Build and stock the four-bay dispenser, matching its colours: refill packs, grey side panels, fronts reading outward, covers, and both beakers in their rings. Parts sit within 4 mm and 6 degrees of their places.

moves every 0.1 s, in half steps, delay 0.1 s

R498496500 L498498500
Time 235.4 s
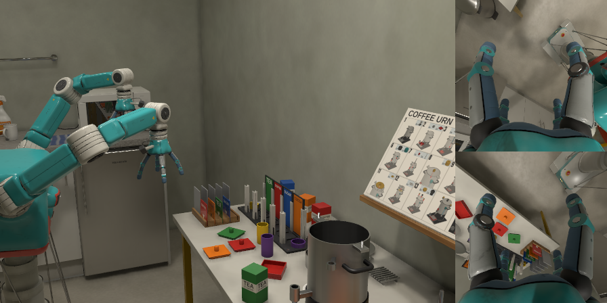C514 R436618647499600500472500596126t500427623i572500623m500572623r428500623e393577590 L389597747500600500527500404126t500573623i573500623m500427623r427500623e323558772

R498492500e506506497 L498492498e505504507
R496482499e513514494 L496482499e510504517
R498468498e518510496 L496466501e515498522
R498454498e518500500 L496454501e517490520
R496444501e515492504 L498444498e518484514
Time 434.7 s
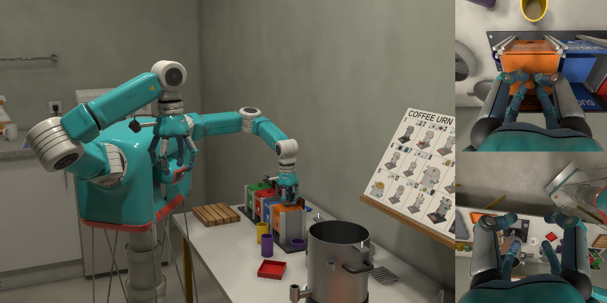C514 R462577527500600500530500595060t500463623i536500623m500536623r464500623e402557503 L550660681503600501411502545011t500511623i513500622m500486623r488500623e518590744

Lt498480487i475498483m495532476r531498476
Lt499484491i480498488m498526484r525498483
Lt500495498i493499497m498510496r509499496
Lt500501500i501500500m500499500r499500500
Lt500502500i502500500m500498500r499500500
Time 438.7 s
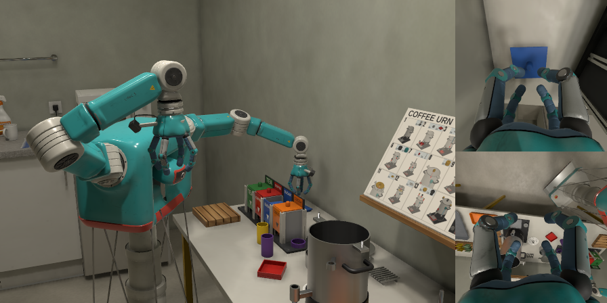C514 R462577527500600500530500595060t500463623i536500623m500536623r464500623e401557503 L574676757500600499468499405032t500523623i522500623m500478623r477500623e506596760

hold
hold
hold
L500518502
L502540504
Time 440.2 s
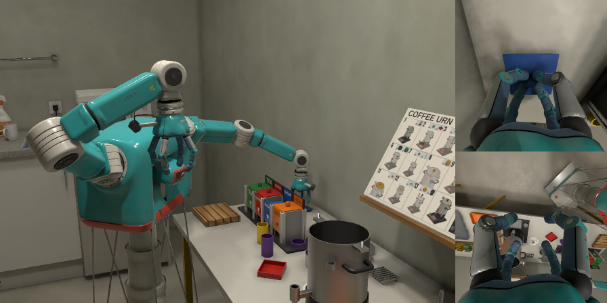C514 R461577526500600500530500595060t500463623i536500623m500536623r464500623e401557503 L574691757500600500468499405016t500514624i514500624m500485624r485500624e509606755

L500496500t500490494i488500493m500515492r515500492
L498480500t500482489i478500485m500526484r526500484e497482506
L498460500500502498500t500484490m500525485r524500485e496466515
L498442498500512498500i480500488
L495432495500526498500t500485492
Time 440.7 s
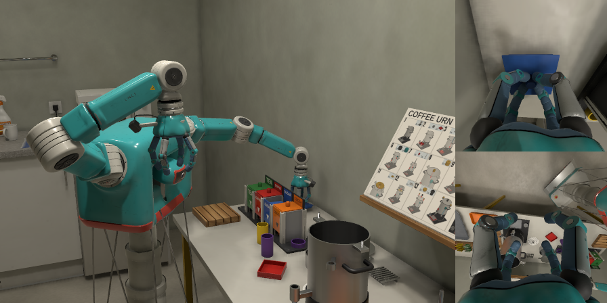C514 R461577526500600500530500595060t500463623i536500623m500536623r464500623e401557503 L574684757500600500465500406012t500511622i512500622m500486623r486500623e508600757

L493426489500534498500
L488426483500536498500
L485428476498536498500
L480430470498536498500
L478434467498536498500
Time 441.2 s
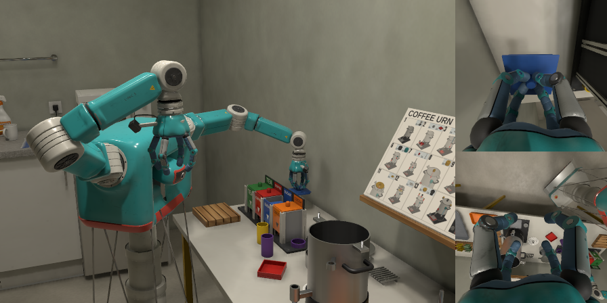C514 R462577527500600500530500595060t500463623i536500623m500536623r464500623e401557503 L570664751502600498434500425012t500511623i512500622m500486623r486500623e502588764

L477436463498536498500
L475440459498536498500
L472444457498536500500
L472448455498538500500
L470450451496538499500
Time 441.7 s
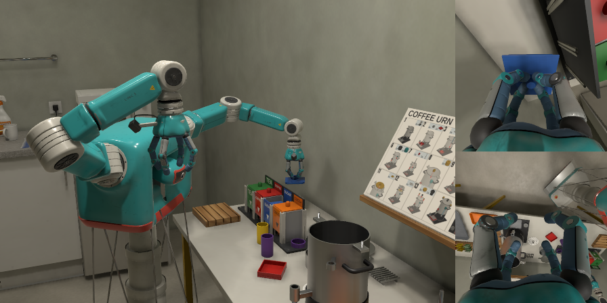C514 R462577527500600500530500595060t500463623i536500623m500536623r464500623e401557503 L564649739503600496413500452012t500511623i512500622m500486623r486500623e497580767

L467454448496536499500
L467456446498536500500
L467460444498536500500
L466466442496536501500
L464472440496536501500t500485491i481499489m499524486r524499486
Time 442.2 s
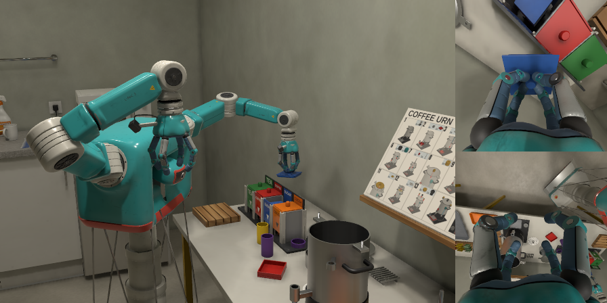C514 R462577527500600500530500595060t500463623i536500623m500536623r464500623e401557503 L555639724501600492401500483012t500511623i512500622m500486623r486500623e495576768

L462476438496536501500i481499489m499524486r524499486
L462486438498536500500i481499489m499524486r524499486
L464498438498536500500i481499488m498524485r524499485e513498490
L464514440496536501500i481499488m498524485r524499485e517502488
L467528444496536501500i481499488m498524485r524499485
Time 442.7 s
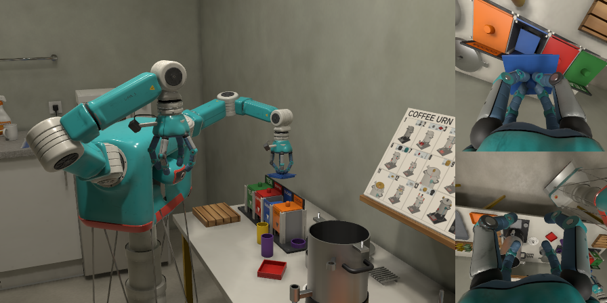C514 R461577526500600500530500595060t500463623i536500623m500536623r464500623e401557503 L546639709498599490401500513012t500511623i512500622m500486623r487500623e497576766

L474544455498536500500i481499488m498524485r524499485
L482556468498536500500i481499488m498524485r524499485
L488558481496532501500i481499488m498524485r524499485
L493548493496526501500i481499489m498524485r524499485
L498526498498514500500i481499489m498524485r524499485
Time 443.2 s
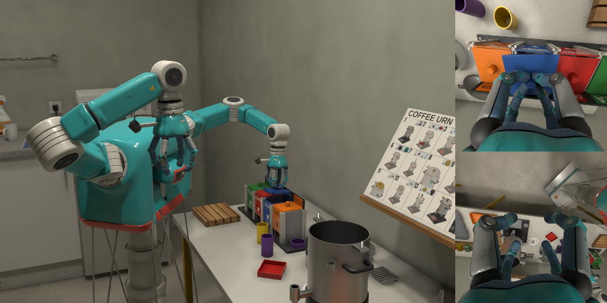C514 R461577527500600500530500595060t500463623i536500623m500536623r464500623e401557503 L541653701494599488410500544012t500511623i512500622m500486623r487500623e502582764

L498508500i481499489m498524485r524499485
Li481499488m498524485r524499485
L498496500502500500500i481499488m498524485r524499485
Li481498489m498524485r524499485
Lt499485491i481498489m498524485r524498485
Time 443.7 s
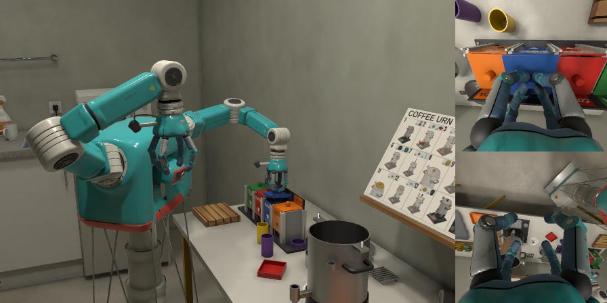C514 R461577526500600500530500595060t500463623i536500623m500536623r464500623e401557503 L541654701494599489410500544012t500511623i512500622m500486623r487500623e502583763

Lt499485491i481498489m498524485r524498485
Lt499485491i481498489m498524485r524498485
L500498502t499485491i481498489m498524485r524498485
L504506503499500496500t499485491i481498489m498524485r524498485
L509514505501502494500t499485491i481498488m497524485r524498485
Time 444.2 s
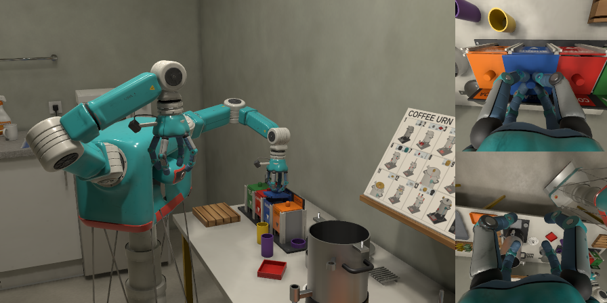C514 R461577526500600500530500595060t500463623i536500623m500536623r464500623e401557503 L542654701496599489410501544012t500511623i512500622m500486623r487500623e502583763

L506514503t499485491i481498488m497524485r524498485
L502510502t499485491i481498489m497524485r524498485
L498506502t499485491i481498489m497524485r524498485
L497502504502500500500t499485491i481498489m497524485r524498485
L500502502508500501500t499485491i481498489m497525485r524498485
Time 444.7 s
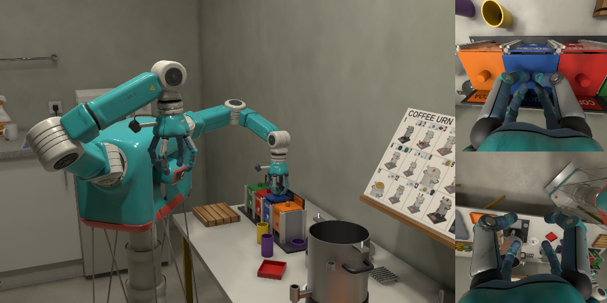C514 R461577527500600500530500595060t500463623i536500623m500536623r464500623e401557503 L542658702497600491411501545012t500511623i512500622m500486623r487500623e503584763

L503502496515500504500t499485491i481498489m497525485r524498485
L505502495513500504500t499485491i481498489m497525485r524498485
L504500499506500501500t499485491i481498488m497525484r524498484
L502502502503500494500t499485491i481498488m497524484r524498484
L498508500504500487500t499483489i478498486m497527482r527498482
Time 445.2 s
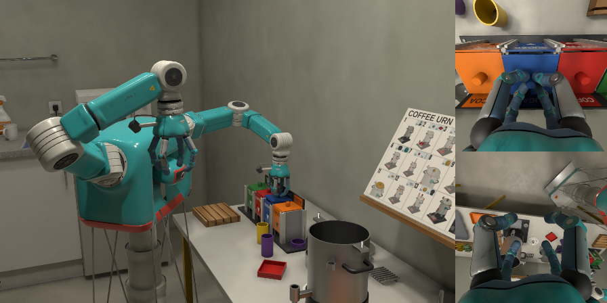C514 R461577527500600500530500595060t500463623i536500623m500536623r464500623e401557503 L543659701497600499411498545012t500512623i512500622m500486623r487500623e506586760

L498508500504500487500t499481487i475498483m497530479r529498479
L498504500503500492500t499479486i473498481m497532477r531498477
L498502500t499479486i473498481m497532476r531498477
L498500500500500498500t499480486i474498481m497532476r531498477
Lt499482488i476498484m497529480r529498480
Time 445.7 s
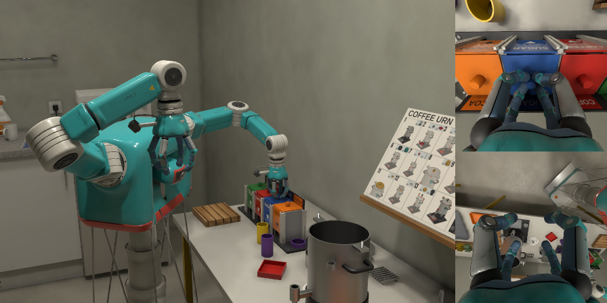C514 R461577526500600500530500595060t500463623i536500623m500536623r464500623e401557503 L543660701503600501411502545011t500511622i512500622m500486623r487500623e506586760

Lt499483490i478498486m497527482r527498482
Lt499485491i480498488m497526483r525498483
Lt499483489i478498485m497529480r528498480
Lt499486492i481498489m498524486r523498486
Lt500495498i493499497m499509496r509499496
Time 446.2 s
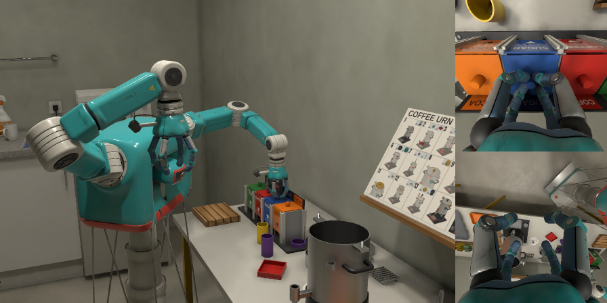C514 R461577526500600500530500595060t500463623i536500623m500536623r464500623e401557503 L543660701503600501411502545012t500511623i512500622m500486623r487500623e505586761

Lt500501500i501500500m500499500r499500500
Lt500502500i502500500m500498500r498500500
Lt500503499i503500499m500497499r497500499
Lt500504500i504500500m500496500r497500500
Lt500505500i505500500m500496500r496500500
